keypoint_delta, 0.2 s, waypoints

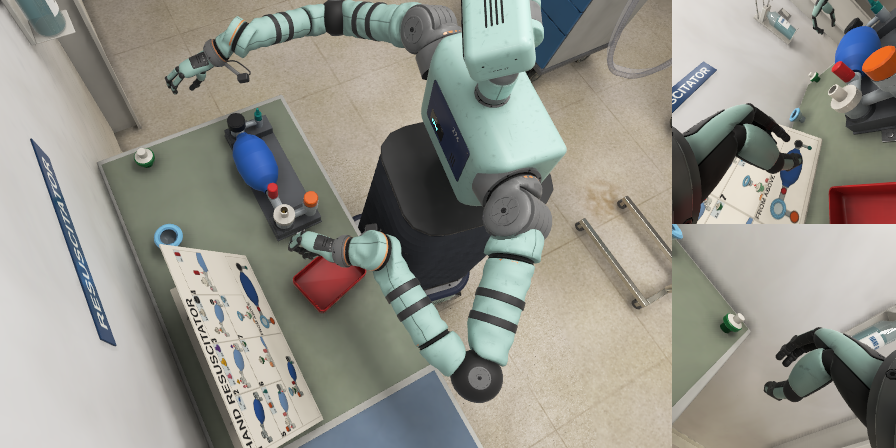R -297 1032 788, -42 91 -3, -81 -40 -42, 33, tips 12 16 104, 20 62 105, 5 62 105. L 5 1019 357, -41 91 -1, 87 39 -31, 13, tips 13 -22 105, 13 -57 105, 6 -37 62. Base. Camera 1156, 8 92 38, 100 -8 0

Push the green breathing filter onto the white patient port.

R476507506493497495497498509t500501500i500500500m500500499 L500500500504502499496498502t500500500i500500500m500500499 B500500500
